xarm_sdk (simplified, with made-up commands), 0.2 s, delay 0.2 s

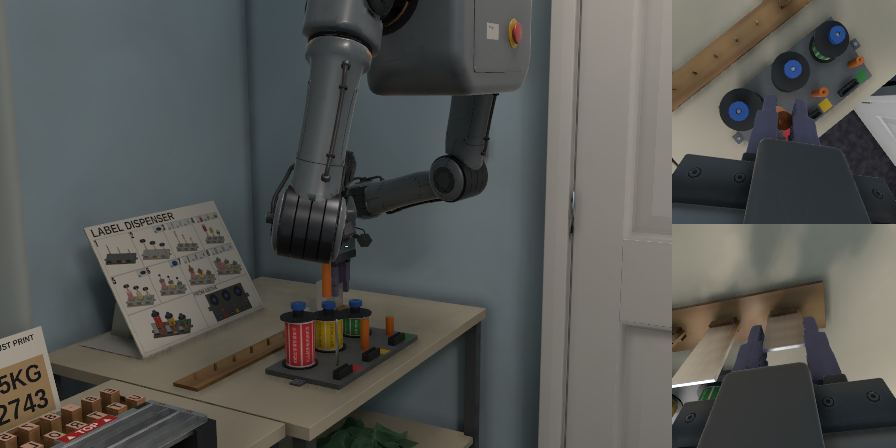R 442 -358 843, 0 0 -100, 0 -100 0, 39. L 276 -46 1009, 33 -37 -87, -75 -67 0, 17. Base. Camera -547 1247 1347, 52 -84 -18, -85 -52 -2
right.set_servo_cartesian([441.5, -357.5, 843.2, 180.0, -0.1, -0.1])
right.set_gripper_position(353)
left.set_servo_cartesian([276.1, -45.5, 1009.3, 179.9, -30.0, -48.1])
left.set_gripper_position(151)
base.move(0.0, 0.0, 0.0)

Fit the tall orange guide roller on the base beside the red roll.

right.set_servo_cartesian([440.6, -357.1, 841.6, 180.0, -0.1, -0.1])
right.set_gripper_position(11)
left.set_servo_cartesian([243.3, -29.1, 982.2, 179.8, -30.0, -50.0])
left.set_gripper_position(0)
base.move(0.1, 0.0, 0.0)
